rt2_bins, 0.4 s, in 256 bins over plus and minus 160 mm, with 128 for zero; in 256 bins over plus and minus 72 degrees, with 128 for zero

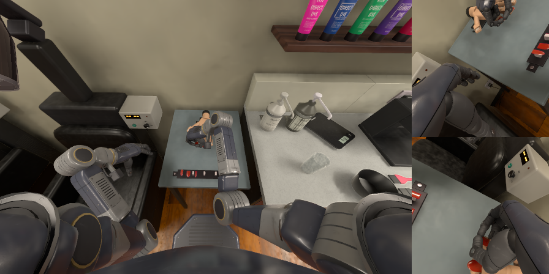R 480 55 62, 0 0 -100, 28 96 0, 0, tips 22 38 107, 19 52 108, 7 44 70, -10 41 62, -21 40 56. L 360 286 114, 0 0 -100, -87 50 0, 96, tips 15 12 123, 21 -106 124, 4 -106 125, -12 -107 122, -28 -104 102. Base. Head 0 54. Camera 104 2 663, 58 0 -81, 0 -100 0

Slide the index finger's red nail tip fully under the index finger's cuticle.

0 126 130 128 128 128 128 254 129 127 129 128 128 128 128 128 128 128 128 128 128 128 128 128 128 128 128 128 128 0 128 128 128 128 128 128 128 128 128 128 128 128 128 128 128 128 128 128 128 128
